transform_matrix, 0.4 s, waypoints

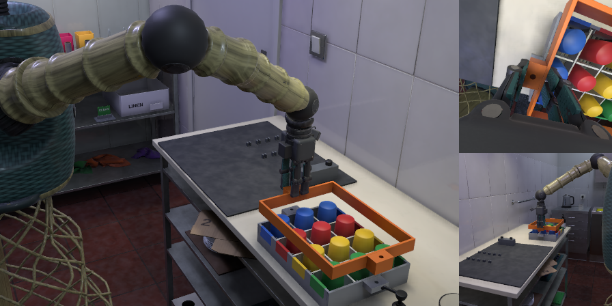R 740 -334 133, 0 1 -100, 21 -98 -1, 35. Base. Camera 227 -1512 841, 25 87 -44, 96 -27 1
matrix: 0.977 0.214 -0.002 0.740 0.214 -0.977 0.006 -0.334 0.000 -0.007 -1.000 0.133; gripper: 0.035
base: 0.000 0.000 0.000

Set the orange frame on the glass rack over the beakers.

matrix: 0.977 0.214 0.001 0.740 0.214 -0.977 -0.004 -0.334 0.000 0.004 -1.000 0.118; gripper: 0.000
